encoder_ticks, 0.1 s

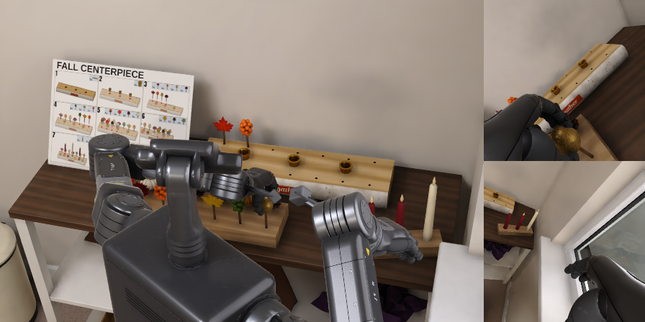R joints 46 127 23 131 136 -85 45, 187 -262 460, 0 0 -100, 100 0 0, 96, tips 15 -12 123, 21 106 124, 4 106 125, -13 107 122, -28 104 102. L joints 63 61 -73 135 26 -92 88, 430 251 124, 18 6 -98, -93 -32 -19, 30, tips 15 -23 124, 24 -68 126, 6 -68 125, -10 -40 62, -21 -39 56. Torso joints 286. Base. Camera -560 -802 1446, 51 58 -63, 72 -69 -6
2567,3494,2310,3534,3600,1077,2555,96,15,-12,123,21,106,124,4,106,125,-13,107,122,-28,104,102,2766,2740,1218,3580,2342,997,3044,30,15,-23,124,24,-68,126,6,-68,125,-10,-40,62,-21,-39,56,286,0,0,2048

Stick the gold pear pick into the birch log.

2568,3494,2309,3535,3599,1078,2555,96,15,-12,123,21,106,124,4,106,125,-13,107,122,-28,104,102,2836,2749,1242,3588,2425,971,3018,15,16,-38,121,23,-59,124,6,-63,124,-10,-40,59,-21,-39,54,287,0,0,2048
